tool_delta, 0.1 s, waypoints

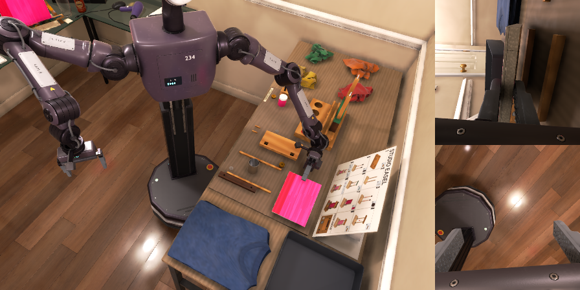R -436 906 573, 0 100 0, -95 0 -30, 110. L 424 1132 681, -47 20 -86, 10 98 18, 15. Base. Camera 2000, 3 80 61, 100 -3 0

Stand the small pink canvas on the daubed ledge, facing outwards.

R500500500500500500500 L507483490502499499499 B500500500
